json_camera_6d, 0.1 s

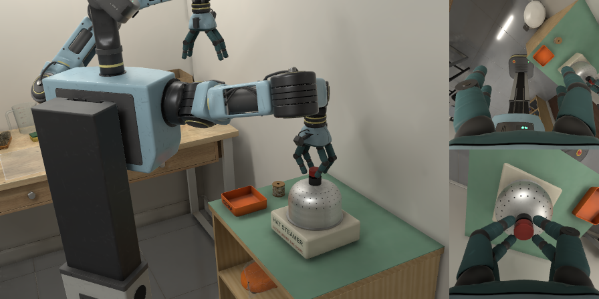R 253 55 1334, 6 92 39, -74 -22 63, 26, tips 19 -21 131, 19 21 131, -19 22 131, -19 -21 131. L -65 -311 1548, 6 92 39, 91 11 -41, 112, tips 19 66 131, 19 -66 131, -19 -66 131, -19 66 131. Base. Camera 813, -6 -92 -39
{"right": {"position": [0.253, 0.055, 1.334], "rotation": [-0.668, 0.330, -0.667, -0.742, -0.220, 0.634], "gripper": 0.026, "thumb": [0.019, -0.021, 0.131], "index": [0.019, 0.021, 0.131], "middle": [-0.019, 0.022, 0.131], "ring": [-0.019, -0.021, 0.131]}, "left": {"position": [-0.065, -0.311, 1.548], "rotation": [0.419, -0.379, 0.825, 0.906, 0.113, -0.408], "gripper": 0.112, "thumb": [0.019, 0.066, 0.131], "index": [0.019, -0.066, 0.131], "middle": [-0.019, -0.066, 0.131], "ring": [-0.019, 0.066, 0.131]}, "base": [0.000, 0.000, 0.000]}

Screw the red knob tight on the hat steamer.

{"right": {"position": [0.253, 0.055, 1.333], "rotation": [-0.122, 0.395, -0.910, -0.991, 0.009, 0.136], "gripper": 0.025, "thumb": [0.018, -0.020, 0.131], "index": [0.019, 0.021, 0.132], "middle": [-0.019, 0.020, 0.131], "ring": [-0.019, -0.021, 0.131]}, "left": {"position": [-0.065, -0.311, 1.548], "rotation": [0.419, -0.380, 0.824, 0.906, 0.112, -0.409], "gripper": 0.112, "thumb": [0.019, 0.066, 0.131], "index": [0.019, -0.066, 0.131], "middle": [-0.019, -0.066, 0.131], "ring": [-0.019, 0.066, 0.131]}, "base": [0.000, 0.000, 0.000]}
